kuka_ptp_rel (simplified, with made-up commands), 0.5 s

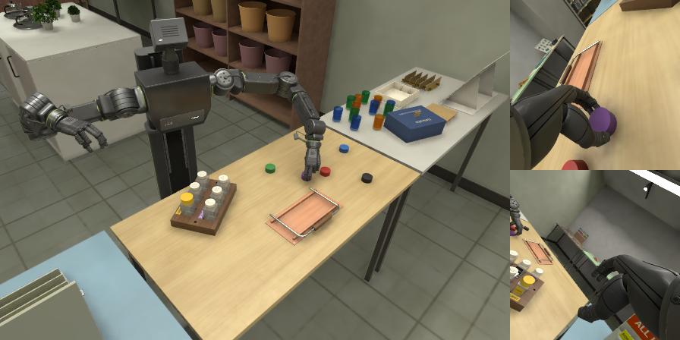R joints 138 103 -100 115 122 -64 -21, 400 -363 353, 38 32 -87, 67 55 50, 55, tips 12 6 104, 20 73 105, 5 73 105, -8 34 55, -18 33 50. L joints 45 80 -60 94 102 -44 -35, 489 406 22, 0 0 -100, -80 60 0, 38, tips 13 -13 104, 20 -64 105, 5 -63 105, -8 -34 50, -18 -33 45. Torso joints 654. Base. Camera 1409 -392 970, -68 40 -61, 49 87 2

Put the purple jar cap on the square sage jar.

R: PTP_REL {A1 0.01, A2 0.06, A3 0.01, A4 -0.03, A5 0.04, A6 -0.05, A7 -0.06}
R: GRIP(54.4)
L: PTP_REL {A1 4.14, A2 -0.03, A3 0.91, A4 10.16, A5 -13.61, A6 -2.71, A7 22.38}
L: GRIP(22.6)
L: SET_thumb({thumb_x 1.2, thumb_y -9.1, thumb_z -2.2})
L: SET_index({index_x -0.7, index_y 3.2, index_z -0.1})
L: SET_middle({middle_x -0.3, middle_y 3.0, middle_z -0.9})
L: SET_ring({ring_x 0.3, ring_y -1.5, ring_z -1.2})
L: SET_little({little_x -0.4, little_y -1.1, little_z -1.1})
